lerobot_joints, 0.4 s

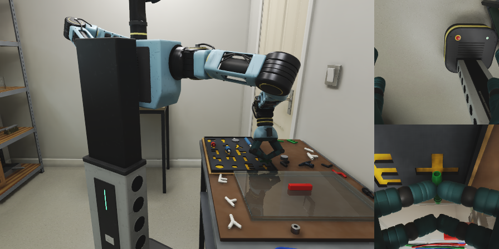R joints 94 108 -125 126 -114 90 -97, 197 -470 48, -35 -21 -91, 52 -86 0, 0, tips 19 -7 110, 19 8 109, -19 6 108, -19 -6 108. L joints -10 121 14 127 -63 75 -51, 368 299 254, 0 0 -100, 0 -100 0, 112, tips 19 66 131, 19 -66 131, -19 -66 131, -19 66 131. Torso joints 755. Base. Camera -645 -620 430, 83 49 -29, 51 -86 1
{"right_j1.pos": 93.6, "right_j2.pos": 107.7, "right_j3.pos": -124.6, "right_j4.pos": 125.8, "right_j5.pos": -113.9, "right_j6.pos": 89.9, "right_j7.pos": -97.5, "right_grip.pos": 0, "right_thumb_x.pos": 18.6, "right_thumb_y.pos": -7.1, "right_thumb_z.pos": 109.7, "right_index_x.pos": 18.6, "right_index_y.pos": 8.3, "right_index_z.pos": 109.2, "right_middle_x.pos": -18.6, "right_middle_y.pos": 5.9, "right_middle_z.pos": 108.5, "right_ring_x.pos": -18.6, "right_ring_y.pos": -6.3, "right_ring_z.pos": 108.4, "left_j1.pos": -9.6, "left_j2.pos": 120.5, "left_j3.pos": 14.3, "left_j4.pos": 126.5, "left_j5.pos": -63.4, "left_j6.pos": 74.9, "left_j7.pos": -50.6, "left_grip.pos": 100, "left_thumb_x.pos": 18.6, "left_thumb_y.pos": 66.1, "left_thumb_z.pos": 131.0, "left_index_x.pos": 18.6, "left_index_y.pos": -66.1, "left_index_z.pos": 131.0, "left_middle_x.pos": -18.6, "left_middle_y.pos": -66.1, "left_middle_z.pos": 131.0, "left_ring_x.pos": -18.6, "left_ring_y.pos": 66.2, "left_ring_z.pos": 131.0, "t1.pos": 754.6, "forward.pos": 0.0, "left.pos": 0.0, "turn_left.pos": 0.0}

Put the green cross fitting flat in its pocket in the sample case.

{"right_j1.pos": 93.1, "right_j2.pos": 103.5, "right_j3.pos": -126.2, "right_j4.pos": 123.6, "right_j5.pos": -113.0, "right_j6.pos": 90.6, "right_j7.pos": -94.2, "right_grip.pos": 0, "right_thumb_x.pos": 18.6, "right_thumb_y.pos": -3.5, "right_thumb_z.pos": 107.4, "right_index_x.pos": 18.6, "right_index_y.pos": 3.3, "right_index_z.pos": 105.3, "right_middle_x.pos": -18.6, "right_middle_y.pos": 3.4, "right_middle_z.pos": 106.7, "right_ring_x.pos": -18.6, "right_ring_y.pos": -3.8, "right_ring_z.pos": 106.7, "left_j1.pos": -9.8, "left_j2.pos": 120.6, "left_j3.pos": 14.4, "left_j4.pos": 126.4, "left_j5.pos": -63.4, "left_j6.pos": 74.9, "left_j7.pos": -50.6, "left_grip.pos": 100, "left_thumb_x.pos": 18.6, "left_thumb_y.pos": 66.1, "left_thumb_z.pos": 131.0, "left_index_x.pos": 18.6, "left_index_y.pos": -66.1, "left_index_z.pos": 131.0, "left_middle_x.pos": -18.6, "left_middle_y.pos": -66.1, "left_middle_z.pos": 131.0, "left_ring_x.pos": -18.6, "left_ring_y.pos": 66.2, "left_ring_z.pos": 131.0, "t1.pos": 754.6, "forward.pos": 0.0, "left.pos": 0.0, "turn_left.pos": 0.0}
